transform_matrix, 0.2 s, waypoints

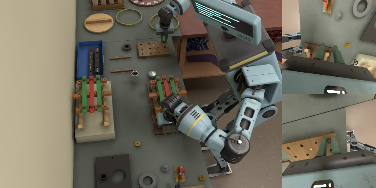R 344 -463 27, 0 0 -100, -100 0 0, 16. L 454 322 168, 0 0 -100, 100 0 0, 28. Base. Camera 661 1140 1459, -6 -63 -77, -99 12 -2
right matrix: 0.003 -1.000 -0.002 0.344 -1.000 -0.003 0.000 -0.463 0.000 0.002 -1.000 0.027; gripper: 0.016
left matrix: 0.002 1.000 -0.002 0.454 1.000 -0.002 0.001 0.322 0.001 -0.002 -1.000 0.168; gripper: 0.028
base: 0.000 0.000 0.000

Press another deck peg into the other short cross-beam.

right matrix: 0.003 -1.000 -0.001 0.345 -1.000 -0.003 0.000 -0.463 0.000 0.001 -1.000 0.027; gripper: 0.000
left matrix: 0.002 1.000 -0.002 0.454 1.000 -0.002 0.000 0.322 0.000 -0.002 -1.000 0.168
